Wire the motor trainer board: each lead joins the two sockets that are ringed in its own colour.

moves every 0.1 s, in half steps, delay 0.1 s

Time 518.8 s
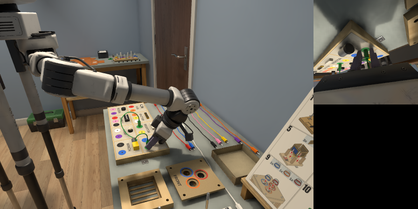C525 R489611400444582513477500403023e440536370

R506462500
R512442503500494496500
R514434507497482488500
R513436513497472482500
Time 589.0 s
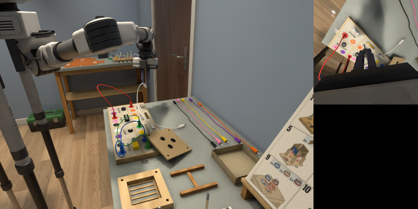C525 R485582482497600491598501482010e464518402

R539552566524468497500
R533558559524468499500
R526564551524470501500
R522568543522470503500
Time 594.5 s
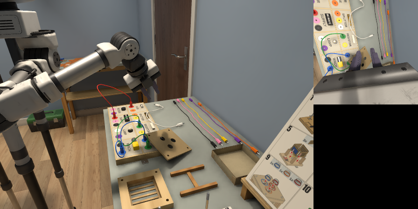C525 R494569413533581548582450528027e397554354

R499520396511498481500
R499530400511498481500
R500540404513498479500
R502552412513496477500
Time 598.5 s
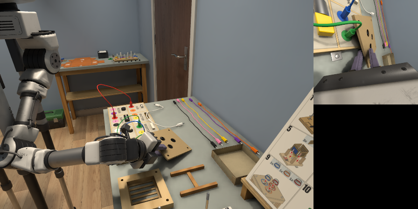C525 R502610390556552565556419516019e384601375

hold
R500500500500500500497
hold
R500500500500500500497
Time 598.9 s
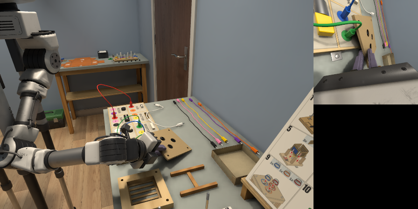C525 R502610390556552565556419516013e384601375

hold
R500500500500500500497
hold
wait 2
R502494502
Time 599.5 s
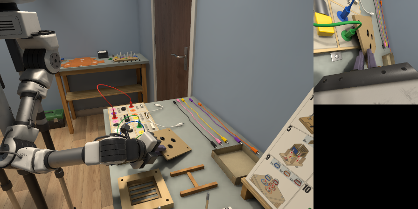C525 R502610390556551565555418516011e384601375

R504484504
R506476506
R508470508
R510464510
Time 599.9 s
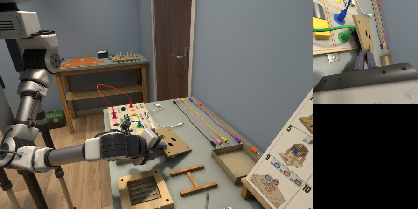C525 R503605391556551565556419516009e385599374

R510458508500500500497
R508454506
R508454506
R504456504
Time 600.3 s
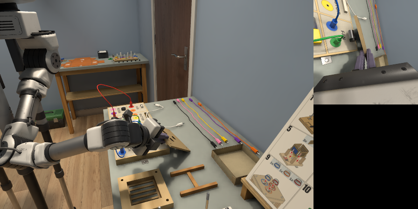C525 R505596393556551565556419516006e388595370

R502464502
R500478500
hold
R500498500500500500507
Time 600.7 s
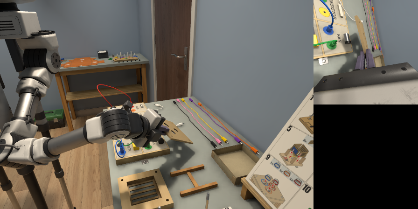C525 R505591393556551565556419516006e389593369

hold
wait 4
R500500500500500500506e496492494
Re491478486
Re487468479
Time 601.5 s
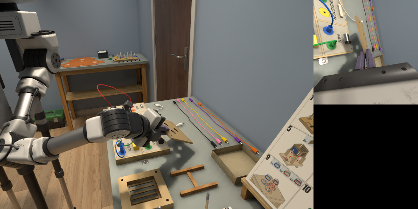C525 R505591393556551565556419516006e388591367

R500496498498500502500e489462476
R500480498496502508500e501454472
R498458498495502518500
R498442496493504528500
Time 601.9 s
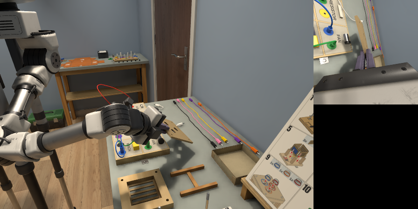C525 R505587393553556563561423518006e388581361

R498432494490504535500
R498434490490504537500
R498440490492506536500
R498452492503516530500
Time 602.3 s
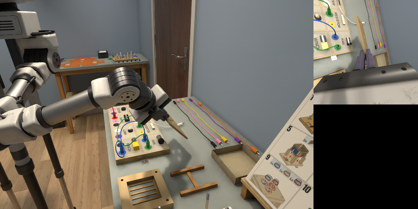C525 R505574391539572558579442520006e397561355

R500464494513524523500
R500472492519528521500
R502472492521528519500
R502476492521528519500
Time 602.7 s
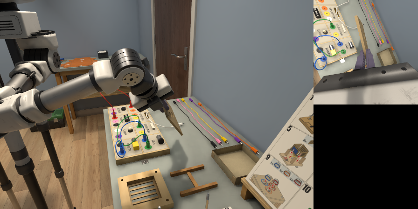C525 R505567390537571559589455498006e397555354

R502478490521528519500
R502480490519528519500
R502482490519528519500
R502484490521528519500
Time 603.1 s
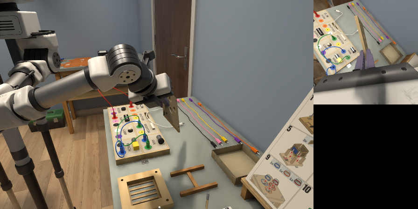C525 R505562388540568562592469474006e396553353

R501486488521528519500
R503488488519528519500e494502500
R503490488519528519500e496502500
R503492488519528519500e492496498
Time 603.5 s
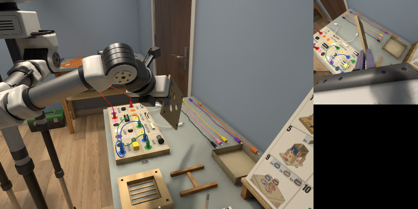C525 R505560386543565563587487453006e395553353

R503494488521530519500
R503494488521530519500
R503494486521528519500
R505496486519528519500
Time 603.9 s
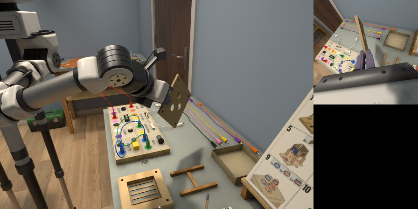C525 R506558383548561563576507435006e393551353

R505500486519528519500
R505502486519528519500
R503502486519528519500
R505502486517530519500
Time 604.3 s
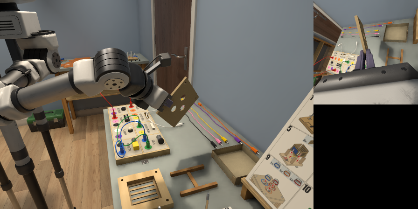C525 R507559380552560561559527424006e391550352

R505504484515532517500
R505504484515534517500
R505506486515534515500
R505508486513534515500
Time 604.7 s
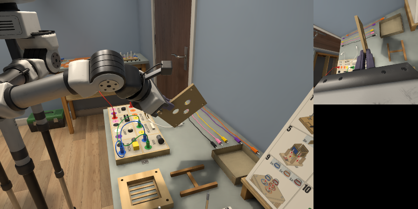C525 R508560377558560555536542417006e387547352

R505510486513534517500
R505510486513534517500
R505512486513532517500
R505512486513532517500
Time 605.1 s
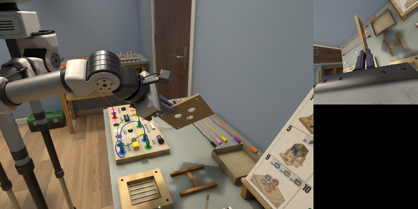C525 R509562374563562546509553416006e384542352

R505514486513534517500e492462500
R505516486513534515500e490464500
R505518486513534515500e494464502
R505520488513534517500
